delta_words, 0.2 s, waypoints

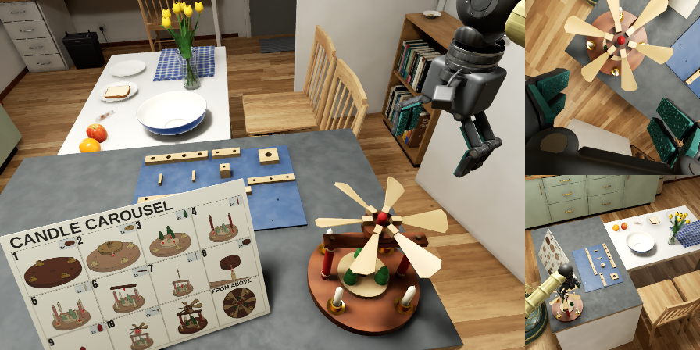R 269 351 423, -2 100 -1, -50 0 87, 112. Base. Camera 698, -2 69 73, 100 4 0

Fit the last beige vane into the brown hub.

R right 3 away 1 tipright 1 B500500500
